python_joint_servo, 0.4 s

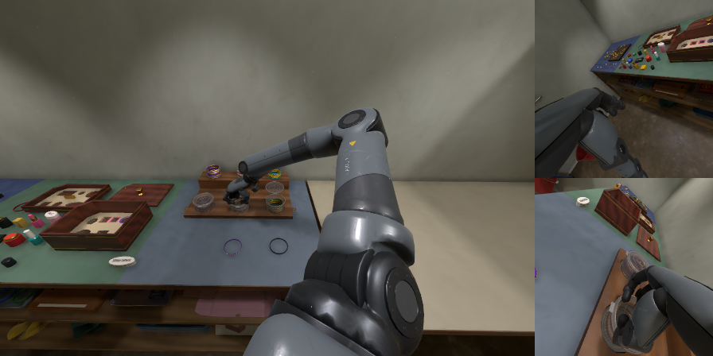R joints -49 115 21 98 132 -24 -36, 495 -517 53, 2 -4 -100, 94 34 1, 9, tips 18 28 105, 26 64 107, 6 44 70, -13 41 62. L joints 104 100 -86 108 -86 66 -148, 536 275 302, 0 0 -100, -100 0 0, 96, tips 17 13 122, 29 -106 123, 6 -107 125, -18 -107 121. Torso joints 573. Base. Head -60 33. Camera 94 -75 563, 42 -73 -54, -87 -50 0
right.servo_j([-0.857, 2.001, 0.367, 1.714, 2.312, -0.420, -0.620])
right.gripper.move(0.009)
right.move_thumb(0.018, 0.028, 0.105)
right.move_index(0.026, 0.064, 0.107)
right.move_middle(0.006, 0.044, 0.070)
right.move_ring(-0.013, 0.041, 0.062)
left.servo_j([1.807, 1.752, -1.497, 1.881, -1.499, 1.155, -2.589])
left.gripper.move(0.096)
left.move_thumb(0.017, 0.013, 0.122)
left.move_index(0.029, -0.106, 0.123)
left.move_middle(0.006, -0.107, 0.125)
left.move_ring(-0.018, -0.107, 0.121)
torso.move(0.573)
base.move(0.000, 0.000, 0.000)
head.move(-1.048, 0.578)

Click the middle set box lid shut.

right.servo_j([-0.766, 1.639, 0.495, 1.766, 2.023, -0.598, -0.627])
right.gripper.move(0.029)
right.move_thumb(0.017, 0.015, 0.109)
right.move_index(0.027, 0.078, 0.109)
right.move_middle(0.006, 0.044, 0.075)
right.move_ring(-0.013, 0.041, 0.066)
left.servo_j([1.807, 1.751, -1.497, 1.879, -1.498, 1.155, -2.590])
